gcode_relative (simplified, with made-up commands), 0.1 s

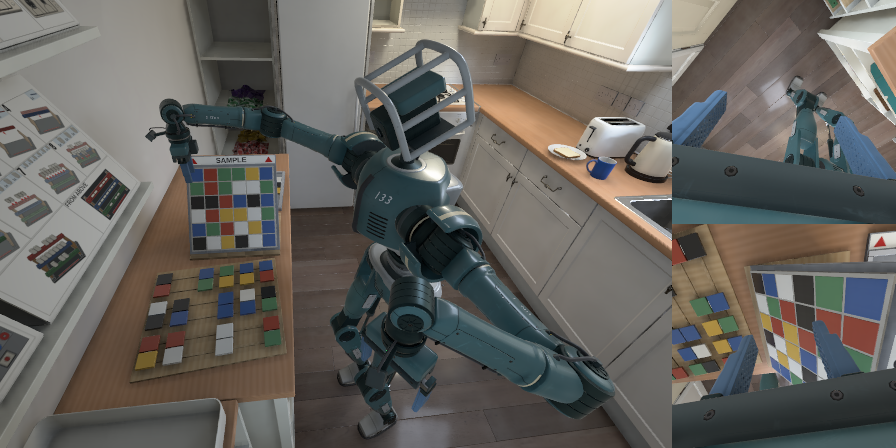R 563 -434 308, -2 0 -100, -17 -99 1, 57. L 272 402 295, 0 0 -100, 34 -94 0, 110. Base. Camera 495 627 876, -32 -72 -62, -93 38 4

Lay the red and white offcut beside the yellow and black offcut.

T1 G91 G1 X10.0 Y10.9 Z-25.1 A0.2 B-0.1 C-2.4 S57.1
